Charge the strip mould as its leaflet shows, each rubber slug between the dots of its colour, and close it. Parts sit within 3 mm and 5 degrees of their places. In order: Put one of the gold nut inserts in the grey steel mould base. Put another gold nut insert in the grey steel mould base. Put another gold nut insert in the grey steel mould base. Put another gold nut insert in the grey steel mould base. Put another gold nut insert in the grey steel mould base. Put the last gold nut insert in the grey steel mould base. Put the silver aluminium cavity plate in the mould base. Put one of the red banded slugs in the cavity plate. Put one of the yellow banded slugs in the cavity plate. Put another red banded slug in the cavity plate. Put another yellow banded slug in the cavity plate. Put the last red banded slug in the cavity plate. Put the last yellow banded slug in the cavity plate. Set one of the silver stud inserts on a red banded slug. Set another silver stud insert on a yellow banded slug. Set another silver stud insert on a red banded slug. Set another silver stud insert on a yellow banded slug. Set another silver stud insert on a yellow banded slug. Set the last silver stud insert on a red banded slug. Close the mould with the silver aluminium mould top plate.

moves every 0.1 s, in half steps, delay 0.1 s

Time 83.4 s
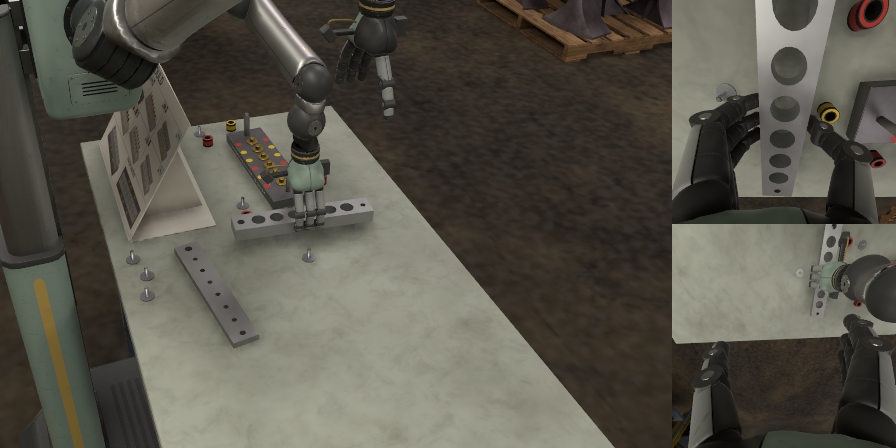C537 R516642545500600500459500591126t500425645i523574647m500574647r477574647e479557481 L487731576500600500471500596046t500532645i523468647m500468646r477468647e451633632

L451452549500536500500e498440560
L450464548499538502500e491462556
L452470547499538502500e486470556
L452474547500538500500e484474552
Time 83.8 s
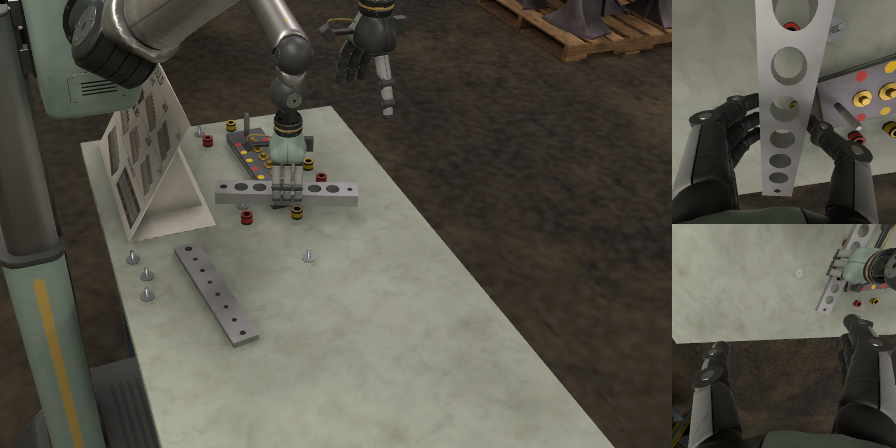C537 R516642545500600499459500591126t500425645i523574647m500574647r477574647e479557481 L479723585500600500495500600046t500532645i523468647m500468646r477468647e450622645

L452474547500536500500e482478547
L452474547500536500500e479476548
L451476549500538500500e479472548
L451476549500538500500e475474548
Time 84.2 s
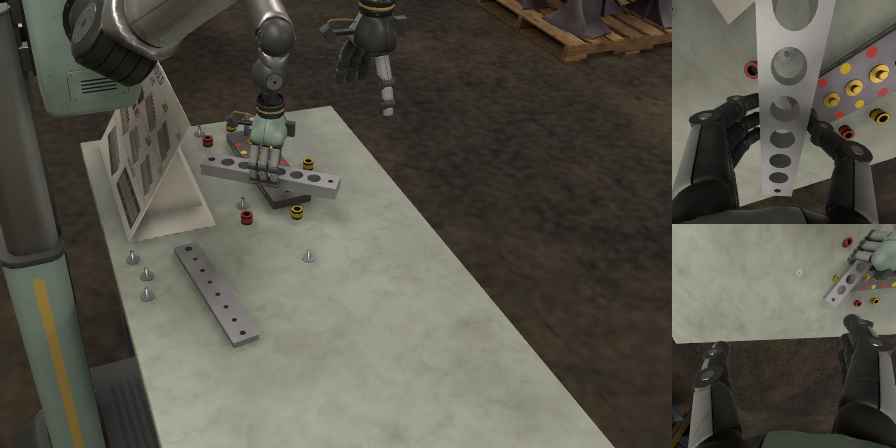C537 R516642545500600499459500591126t500425645i523574647m500574647r477574647e479556481 L467718597500600500527500596046t500532645i523468647m500468646r477468647e445616657

L452476547500536500500e474476545
L454478548500536500500e472476544
L452482547501538503500e471484546
L456478549500538500500e464472547
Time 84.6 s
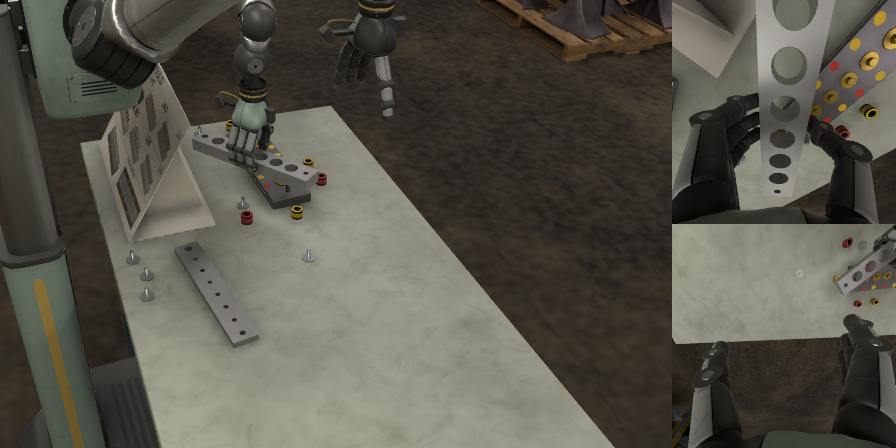C537 R516642545500600499459500591126t500425645i523574647m500574647r477574647e479557481 L457715607500600500553500585046t500532645i523468647m500468646r477468647e439611668

L455484551500538500500
L458486550500536500500
L462490550500536500500
L465494549500536500500
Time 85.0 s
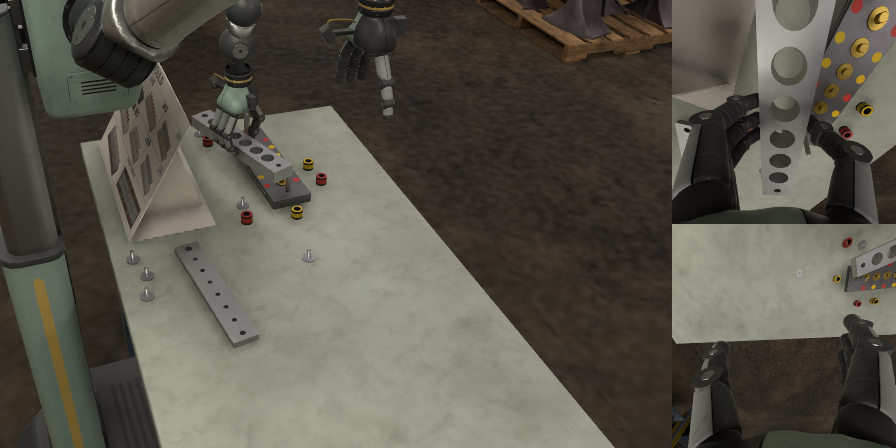C537 R516642545500600499459500591126t500425645i523574647m500574647r477574647e479557481 L450713617500600500572500569046t500532645i523468647m500468646r477468647e431607679

L473496542500530500500e458502537
L480500537502524501500e467512528
L486500526502518501500e477508517
L491500518500512500500e485502510
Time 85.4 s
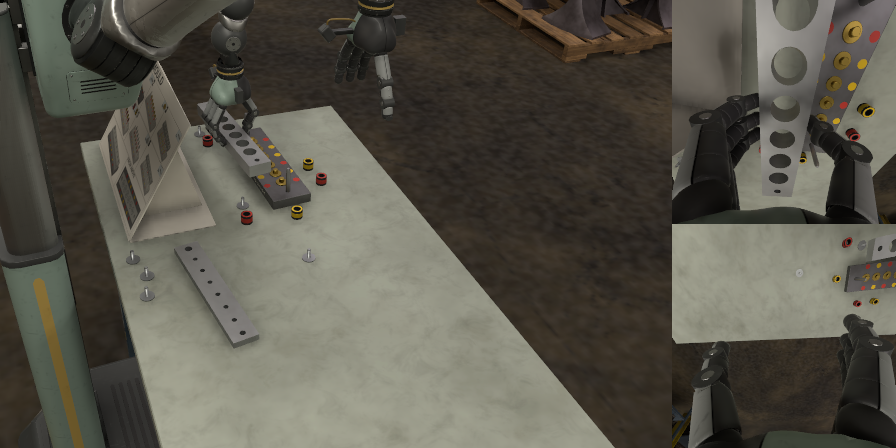C537 R516642545500600499459501591126t500425645i523574647m500574647r477574647e479557481 L444713627500600500587500549046t500532645i523468647m500468646r477468647e422608687

L494500511500508500500e489498508
L496496507500504500500e493496505
L495496504500502500500e497500501
Le500498500
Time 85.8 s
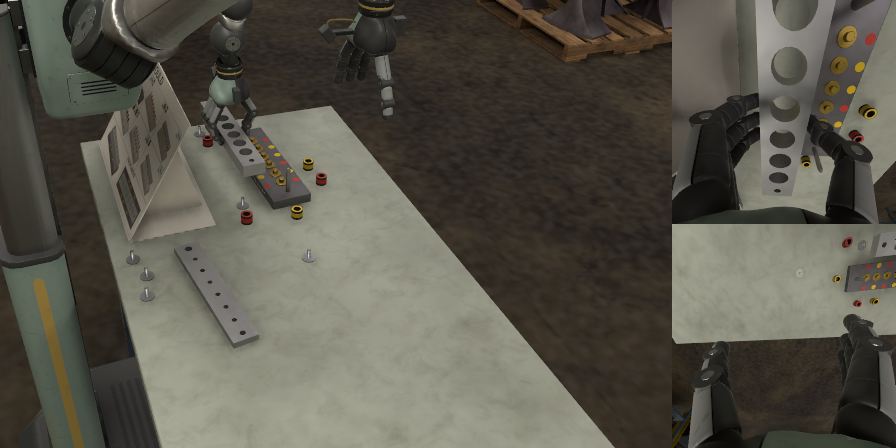C537 R516642545500600499459501591126t500425645i523574647m500574647r477574647e479557481 L443714630499600500590500544046t500532645i523468647m500468646r477468647e419608689

hold
hold
hold
hold
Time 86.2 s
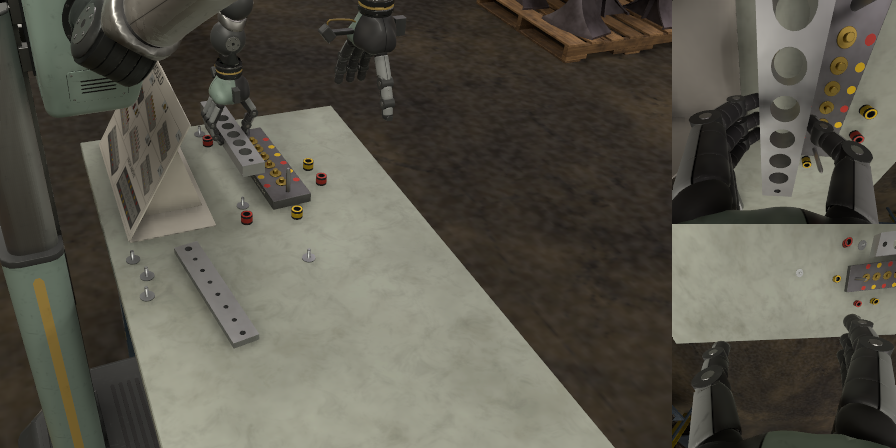C537 R516642545500600499459501591126t500425645i523574647m500574647r477574647e479557481 L443715630499600500590501544046t500532645i523468647m500468646r477468647e419608689

L499492497
hold
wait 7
L524494510
L551492523498500499500
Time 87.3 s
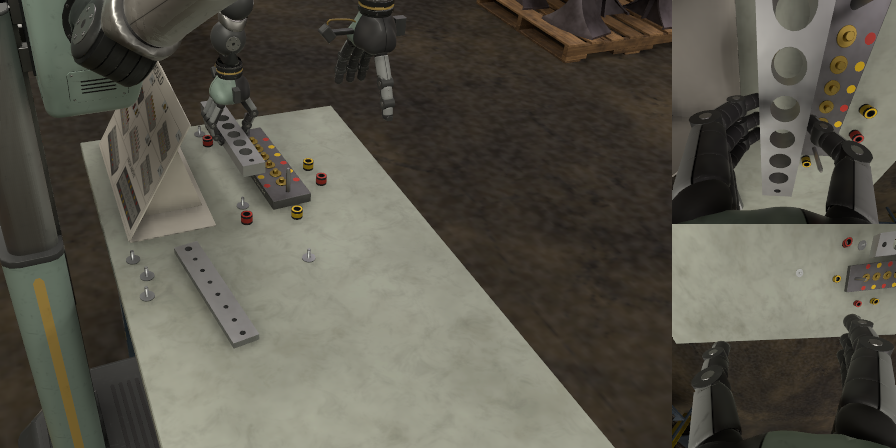C537 R516642545500600499459501591126t500425645i523574647m500574647r477574647e479557481 L443714629499600500590500544046t500532645i523468647m500468646r477468647e419608689

L569492532
Re503502506 L573494534e511490492
L560498527499500497500e513492489
L543502518
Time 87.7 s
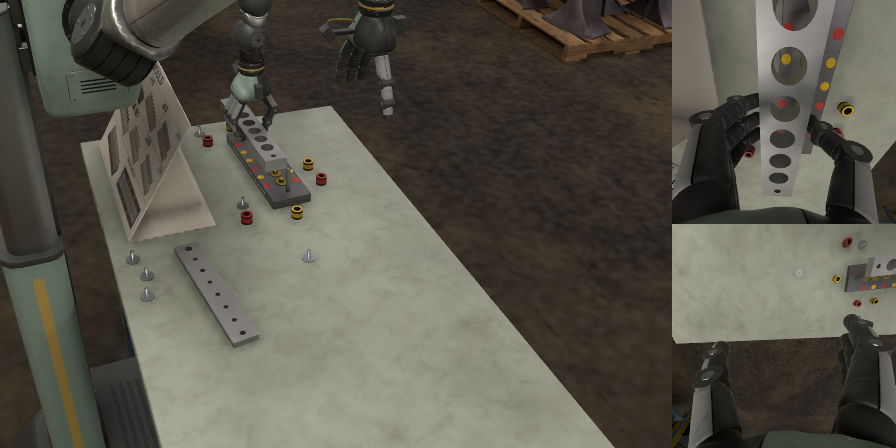C537 R516642545500600499459501591126t500425645i523574647m500574647r477574647e479557481 L457715636499600499590501544046t500532645i523468647m500468646r477468647e420607688

L519504510
L504506502
L496508498
L496508498
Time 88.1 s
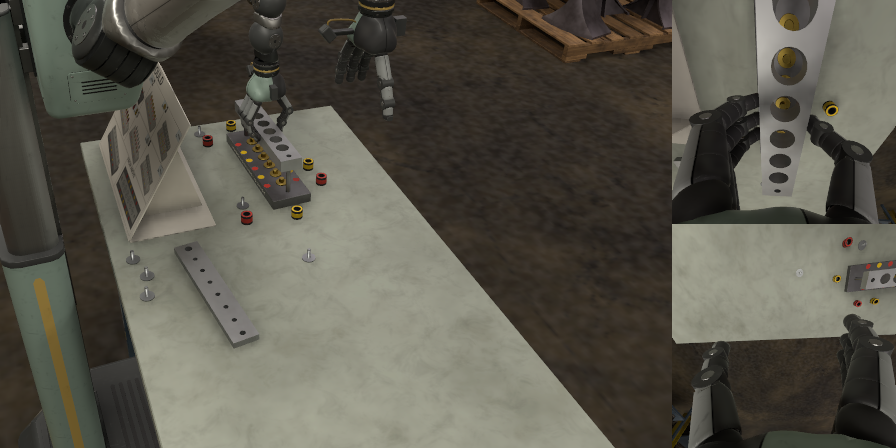C537 R516642545500600499459501591126t500425645i523574647m500574647r477574647e479557481 L463717638500600499590500544046t500532645i523468647m500468646r477468647e421608687

L498508499
L498510499
L498514499
L498520499
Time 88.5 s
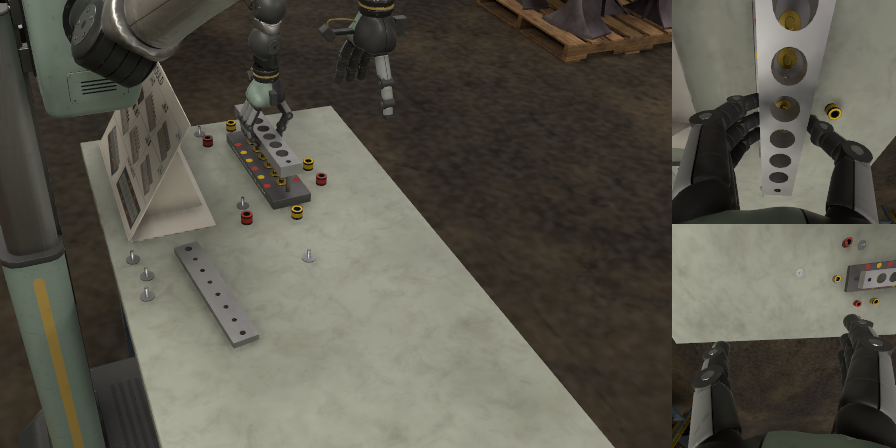C537 R516642545500600499459501591126t500425645i523574647m500574647r477574647e479557481 L463721638500600499590500544046t500532645i523468647m500468646r477468647e422610687

L498522499
L498524499
L496524498
L498522499
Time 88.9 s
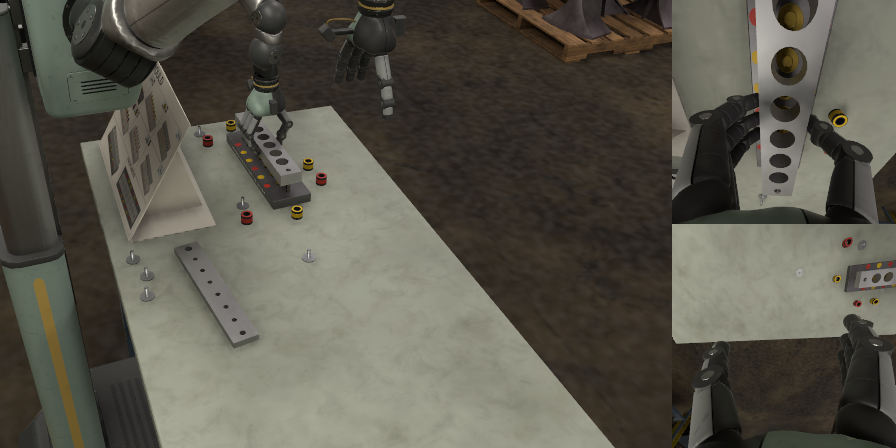C537 R516642545500600499459501591126t500425645i523574647m500574647r477574647e479557481 L463727638500600499590500544046t500532645i523468647m500468646r477468647e423614686

L498516499
L498510499
L496508498
L496506498
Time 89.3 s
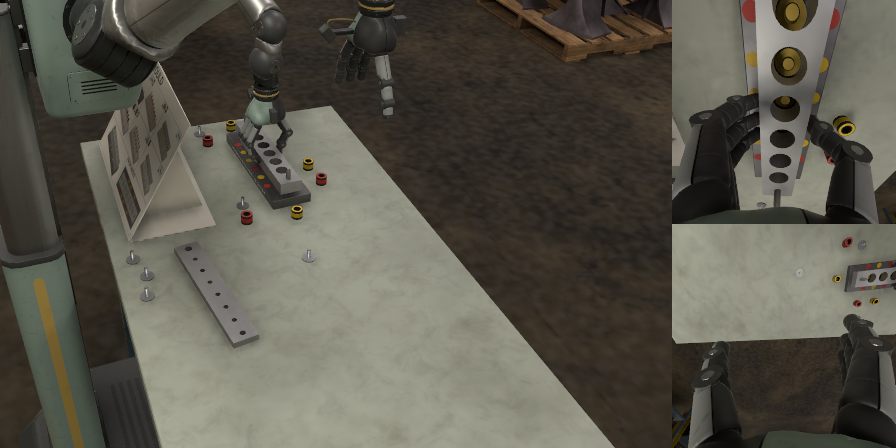C537 R516642545500600499459501591126t500425645i523574647m500574647r477574647e479557481 L463732638500600499590500544046t500532645i523468647m500468646r477468647e423618685

L498502499
hold
hold
hold
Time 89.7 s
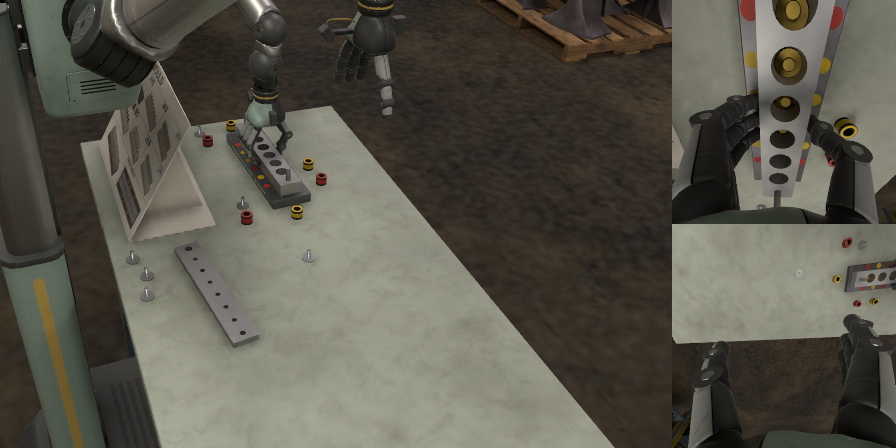C537 R515642545500600499459501591126t500425645i523574647m500574647r477574647e479557481 L463733638501600499590500544046t500532645i523468647m500468646r477468647e423619685

hold
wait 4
L495498497
L491496495
L494496494t500474492i500516496m500515497r500516496
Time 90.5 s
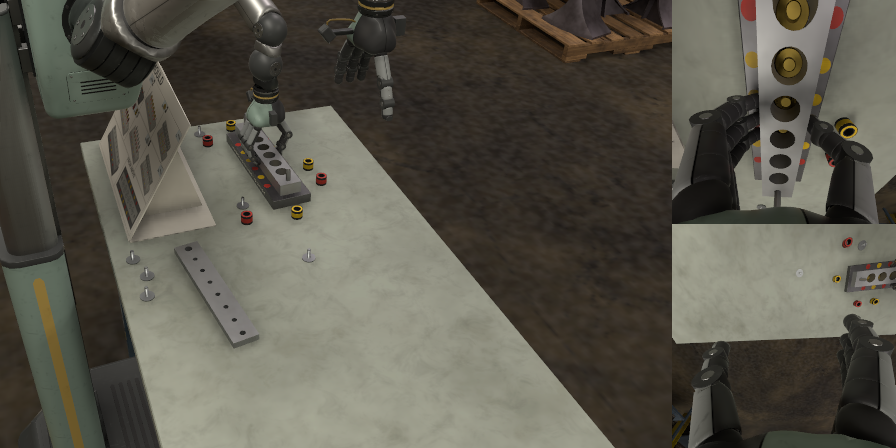C537 R516642545500600499459501591126t500425645i523574647m500574647r477574647e479557481 L463733638500600499590500544046t500532645i523468647m500468646r477468647e423618685

hold
L498496495
L503496495
L504496497
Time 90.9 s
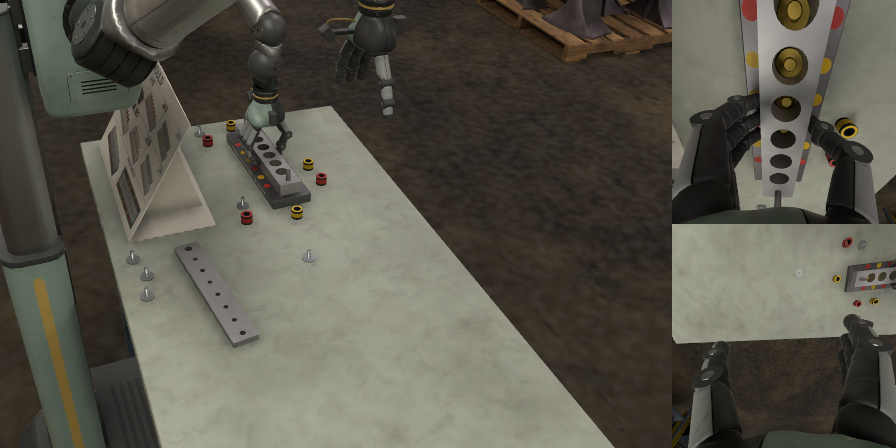C537 R516642545500600499459501591126t500425645i523574647m500574647r477574647e479557481 L463733638500600499590500544046t500533645i523469647m500469646r477469646e423619685

L504496500
L504496502
L500496504
L497496505
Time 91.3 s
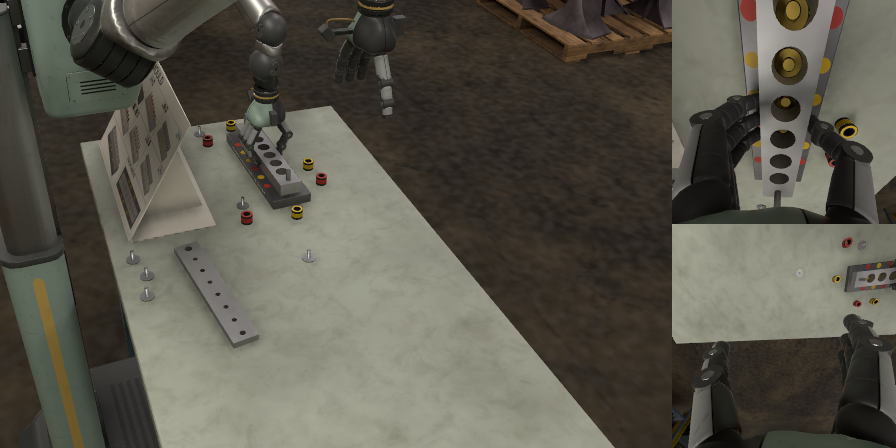C537 R515642545500600499459501591126t500425645i523574647m500574647r477574647e479557481 L463733638500600499590500544046t500532645i523469647m500469647r477469646e423619685

L495496504
L497496501
L499496497e507496495
Le507494495
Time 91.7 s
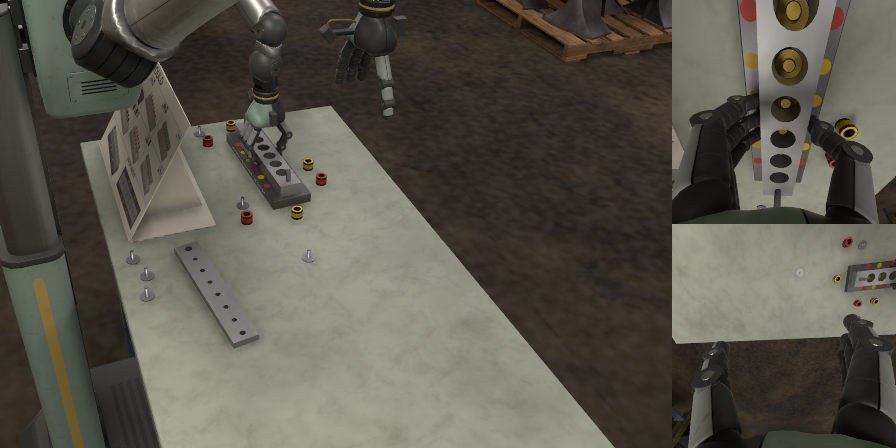C537 R516642545500600499459501591126t500425645i523574647m500574647r477574647e479557481 L463734639500600499590500544046t500533645i523469647m500469647r477469646e423619685

L499496497
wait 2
L498502499t500483495i500510499m500512498r500510499
Lt500493502i500490503m500499503r500490503
Lt500516506i500465502m500478504r500465502
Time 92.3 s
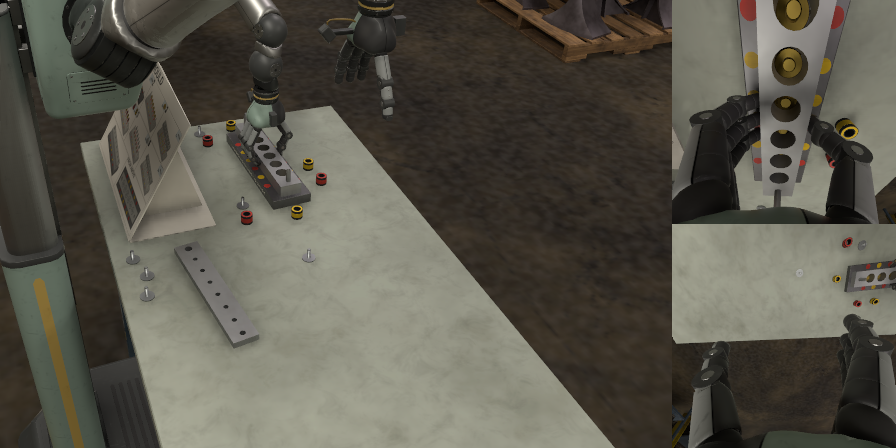C537 R516642545500600499459501591126t500425645i523574647m500574647r477574647e479557481 L463734638500600499590500544047t500533645i523469647m500469647r477469646e424618685

Lt500538502i500439488m500467501r500439488
Lt500541498i500446484m500465497r500446484
L496498500i500465482m500476496r500465482
Lm500488497
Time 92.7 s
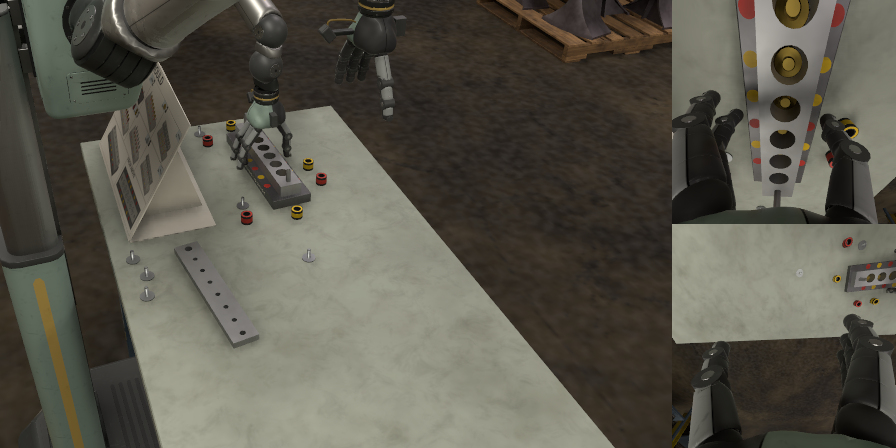C537 R516642545500600499459501591126t500425645i523574647m500574647r477574647e479557481 L463734638501600499590500544106t500561650i523414641m500438649r477414641e424618685

Lt500507497i500492493r500492493
hold
L498488499t500499499m500503500
L498468499t500494500m500507500
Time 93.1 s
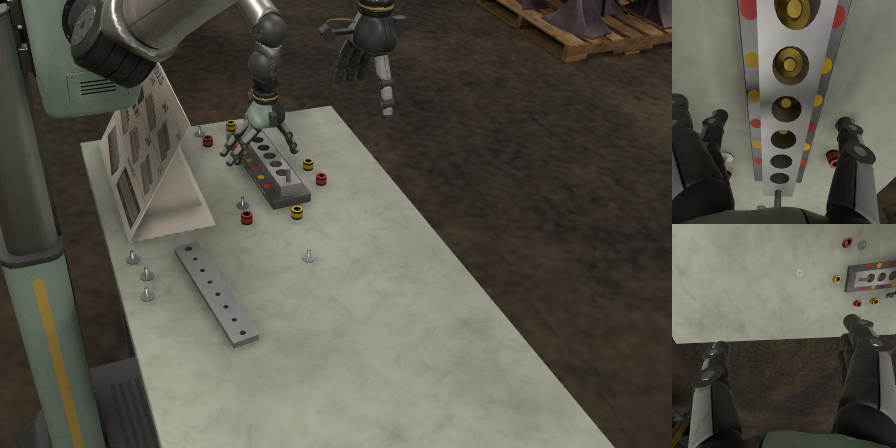C537 R516642545500600499459501591126t500425645i523574647m500574647r477574647e479557481 L463734638501600499590500544126t500575645i523398630m500426647r477398630e424618685

L495456488500498500500t500491500m500509500
L490458468500494500500t500490500m500510500
L486468441500490500500t500491499m500510499
L484478419502484501500t500492499m500510499
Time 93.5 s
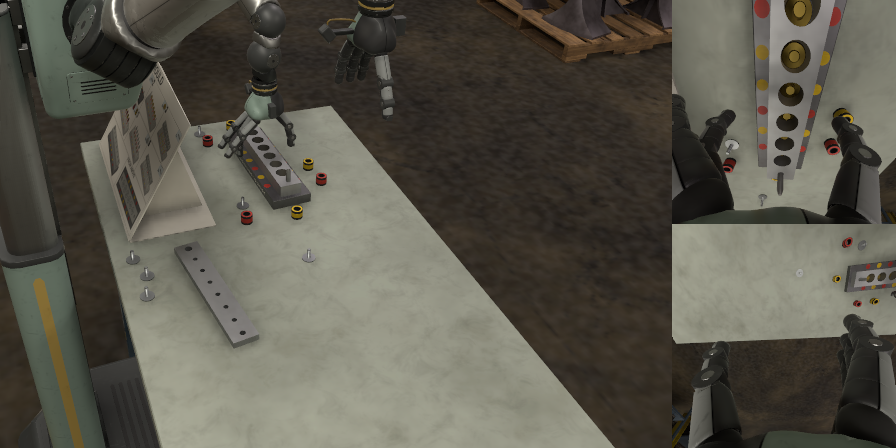C537 R516642545500600499459501591126t500425645i523574647m500574647r477574647e479557481 L462726635501600499589500546112t500566646i523397629m500437647r477397629e424615685

L483488405502480501500t500494500m500510500e551510450
L481494399500480500500t500494500m500510500e554514440
L481498399500480500500t500493499m500511498e554520433
L480504401500478500500t500492499m500512493e551524430
